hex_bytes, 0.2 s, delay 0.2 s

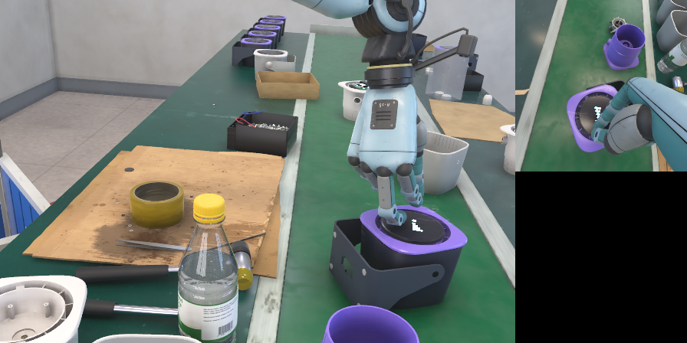R 240 312 667, 43 85 30, -38 47 -80, 9, tips 18 50 147, 20 61 149, 4 92 149, -12 51 67, -26 50 61. Camera 448, 2 40 92, 100 -5 0

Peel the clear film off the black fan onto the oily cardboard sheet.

800800800800800800FFF800800800800800800800800800800800800800800800
